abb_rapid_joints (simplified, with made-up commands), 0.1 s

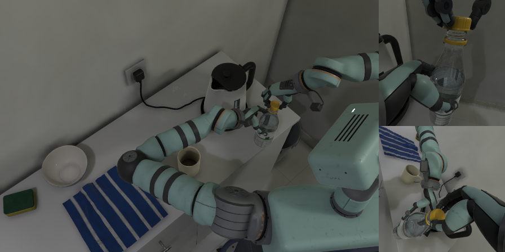R joints 117 50 -84 115 -100 54 -165, 408 50 269, 0 0 -100, 40 92 0, 23, tips 12 21 104, 18 56 104, 3 58 105. L joints 53 66 -54 125 -109 35 -134, 411 51 150, -33 -70 -63, -90 43 0, 51, tips 12 -8 104, 17 -72 105, 3 -71 105. Torso joints 226. Camera -175 359 1163, 51 -5 -86, -9 -100 0
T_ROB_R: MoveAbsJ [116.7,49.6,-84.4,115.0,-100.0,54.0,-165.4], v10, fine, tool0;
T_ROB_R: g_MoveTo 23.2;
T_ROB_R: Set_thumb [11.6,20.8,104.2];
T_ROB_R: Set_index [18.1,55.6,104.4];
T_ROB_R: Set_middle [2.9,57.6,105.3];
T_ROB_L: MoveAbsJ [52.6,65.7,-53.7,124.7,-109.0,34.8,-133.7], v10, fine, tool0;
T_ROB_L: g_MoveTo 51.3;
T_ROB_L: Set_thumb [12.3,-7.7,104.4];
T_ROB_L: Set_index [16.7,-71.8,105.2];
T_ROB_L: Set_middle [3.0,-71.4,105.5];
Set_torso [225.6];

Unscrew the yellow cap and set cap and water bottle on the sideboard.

T_ROB_R: MoveAbsJ [116.9,49.7,-84.3,115.0,-99.8,54.2,-165.4], v10, fine, tool0;
T_ROB_R: g_MoveTo 7.9;
T_ROB_R: Set_thumb [12.8,40.8,98.0];
T_ROB_R: Set_index [17.2,44.7,101.7];
T_ROB_R: Set_middle [3.6,47.4,101.5];
T_ROB_L: MoveAbsJ [52.6,65.8,-53.6,124.8,-108.9,34.7,-133.7], v10, fine, tool0;
T_ROB_L: g_MoveTo 36.7;
T_ROB_L: Set_thumb [14.5,-34.5,99.4];
T_ROB_L: Set_index [16.9,-54.3,103.7];
T_ROB_L: Set_middle [3.5,-62.2,104.0];
